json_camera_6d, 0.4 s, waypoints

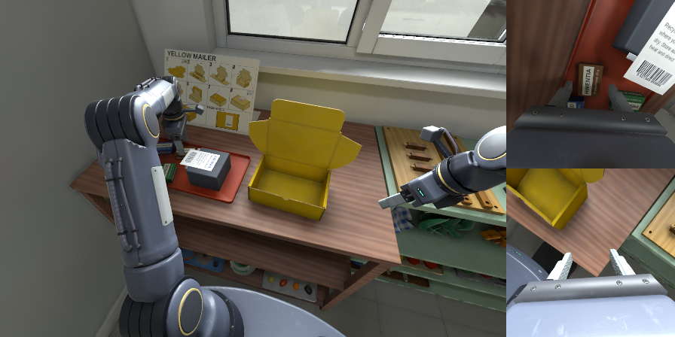R 341 67 502, -15 39 91, 90 -32 29, 72. L -262 -89 801, 0 67 74, 6 74 -67, 69. Base. Head 18 48. Camera 597, 0 -67 -74
{"right": {"position": [0.341, 0.067, 0.502], "rotation": [-0.409, -0.860, 0.306, 0.900, -0.324, 0.292], "gripper": 0.072}, "left": {"position": [-0.262, -0.089, 0.801], "rotation": [0.998, -0.042, 0.038, 0.057, 0.742, -0.669], "gripper": 0.069}, "base": [0.000, 0.000, 0.000], "head": [0.322, 0.836]}

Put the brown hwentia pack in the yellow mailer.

{"right": {"position": [0.341, 0.068, 0.501], "rotation": [-0.409, -0.860, 0.306, 0.900, -0.324, 0.292], "gripper": 0.072}, "left": {"position": [-0.265, -0.064, 0.831], "rotation": [0.998, -0.042, 0.041, 0.058, 0.744, -0.666], "gripper": 0.069}, "base": [0.000, 0.000, 0.000], "head": [0.319, 0.836]}
